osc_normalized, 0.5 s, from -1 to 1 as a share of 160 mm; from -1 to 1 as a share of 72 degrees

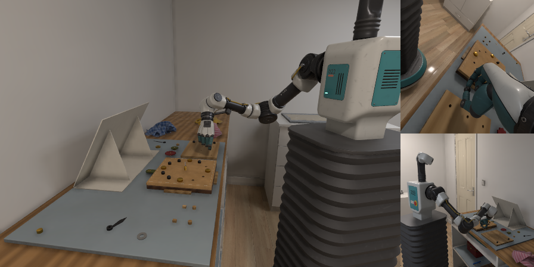R 405 -338 68, 0 0 -100, 27 96 0, 4, tips 17 33 106, 18 58 108, 6 45 63, -10 42 56, -22 42 51. Base. Camera 635 620 434, -18 -94 -28, -98 19 0

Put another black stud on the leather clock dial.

[0.240, 0.634, -0.001, 0.000, 0.000, 0.000, 1.00, 0.000, 0.000, 0.000, 0.000, 0.000, 0.000, 0.000, 0.000, 0.000, 0.000, 0.000, 0.000, 0.000, 0.000, 0.000, 0.000, 0.000, 0.000]
